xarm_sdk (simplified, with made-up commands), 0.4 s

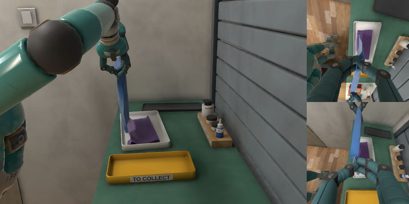R 454 145 275, 8 61 -79, 99 6 15, 0, tips 0 -5 143, 12 6 145, -12 5 145. L 451 351 281, 9 -25 -97, 100 3 8, 0, tips 0 6 146, 12 -2 147, -12 -5 147. Base. Camera 497 -819 477, 7 95 -31, 100 -8 -3
right.set_servo_cartesian([454.0, 144.8, 275.1, 169.2, -36.7, 99.8])
right.set_gripper_position(0)
right.move_thumb(0.0, -4.7, 142.9)
right.move_index(11.5, 6.2, 145.2)
right.move_middle(-11.5, 5.2, 145.2)
left.set_servo_cartesian([451.5, 351.5, 281.4, 175.0, 14.4, 90.7])
left.set_gripper_position(0)
left.move_thumb(0.0, 6.5, 146.0)
left.move_index(11.5, -2.5, 147.4)
left.move_middle(-11.5, -5.0, 147.0)
base.move(0.0, 0.0, 0.0)

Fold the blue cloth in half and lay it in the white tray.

right.set_servo_cartesian([454.3, 159.9, 269.5, 169.7, -39.2, 97.5])
right.move_thumb(0.0, 4.4, 138.4)
right.move_index(11.5, -2.8, 141.2)
right.move_middle(-11.5, -2.6, 141.3)
left.set_servo_cartesian([452.2, 367.2, 275.7, 174.1, 12.3, 91.5])
left.move_thumb(0.0, -10.8, 137.1)
left.move_index(11.5, 12.0, 140.3)
left.move_middle(-11.5, 8.4, 140.9)
base.move(0.1, 0.1, 0.0)
